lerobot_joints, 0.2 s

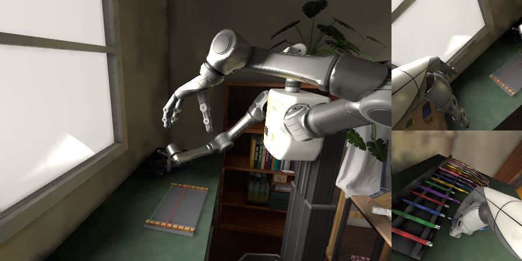R joints 31 26 -40 76 4 -103 139, 657 -363 22, 25 -6 -97, -20 -98 0, 0, tips 19 44 123, 20 59 124, 7 48 70, -11 46 61. L joints 55 112 -26 130 109 -65 27, 482 381 548, 0 0 -100, -94 34 0, 104, tips 9 10 133, 25 -112 135, 6 -113 135, -11 -113 131. Torso joints 829. Base. Camera 451 1007 718, 2 -96 -29, -100 -3 2
{"right_j1.pos": 30.7, "right_j2.pos": 26.5, "right_j3.pos": -39.5, "right_j4.pos": 75.7, "right_j5.pos": 4.3, "right_j6.pos": -103.1, "right_j7.pos": 138.9, "right_grip.pos": 0, "right_thumb_x.pos": 18.5, "right_thumb_y.pos": 43.8, "right_thumb_z.pos": 122.5, "right_index_x.pos": 19.7, "right_index_y.pos": 58.7, "right_index_z.pos": 123.6, "right_middle_x.pos": 7.4, "right_middle_y.pos": 47.7, "right_middle_z.pos": 69.7, "right_ring_x.pos": -10.7, "right_ring_y.pos": 46.2, "right_ring_z.pos": 61.4, "left_j1.pos": 55.3, "left_j2.pos": 112.0, "left_j3.pos": -26.3, "left_j4.pos": 130.4, "left_j5.pos": 108.7, "left_j6.pos": -64.6, "left_j7.pos": 26.8, "left_grip.pos": 100, "left_thumb_x.pos": 8.8, "left_thumb_y.pos": 10.0, "left_thumb_z.pos": 133.1, "left_index_x.pos": 24.9, "left_index_y.pos": -112.4, "left_index_z.pos": 134.9, "left_middle_x.pos": 6.5, "left_middle_y.pos": -112.6, "left_middle_z.pos": 135.3, "left_ring_x.pos": -11.3, "left_ring_y.pos": -113.3, "left_ring_z.pos": 131.3, "t1.pos": 828.7, "forward.pos": 0.0, "left.pos": 0.0, "turn_left.pos": 0.0}

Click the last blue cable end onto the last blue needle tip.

{"right_j1.pos": 31.2, "right_j2.pos": 26.5, "right_j3.pos": -39.6, "right_j4.pos": 74.8, "right_j5.pos": 4.4, "right_j6.pos": -102.4, "right_j7.pos": 138.4, "right_grip.pos": 0, "right_thumb_x.pos": 19.5, "right_thumb_y.pos": 48.9, "right_thumb_z.pos": 120.3, "right_index_x.pos": 20.3, "right_index_y.pos": 54.5, "right_index_z.pos": 121.5, "right_middle_x.pos": 7.4, "right_middle_y.pos": 47.7, "right_middle_z.pos": 69.8, "right_ring_x.pos": -10.7, "right_ring_y.pos": 46.2, "right_ring_z.pos": 61.5, "left_j1.pos": 55.3, "left_j2.pos": 112.0, "left_j3.pos": -26.2, "left_j4.pos": 130.5, "left_j5.pos": 108.7, "left_j6.pos": -64.6, "left_j7.pos": 26.8, "left_grip.pos": 100, "left_thumb_x.pos": 8.8, "left_thumb_y.pos": 10.0, "left_thumb_z.pos": 133.1, "left_index_x.pos": 24.9, "left_index_y.pos": -112.4, "left_index_z.pos": 134.9, "left_middle_x.pos": 6.5, "left_middle_y.pos": -112.6, "left_middle_z.pos": 135.3, "left_ring_x.pos": -11.3, "left_ring_y.pos": -113.3, "left_ring_z.pos": 131.3, "t1.pos": 828.7, "forward.pos": 0.1, "left.pos": 0.0, "turn_left.pos": 0.0}
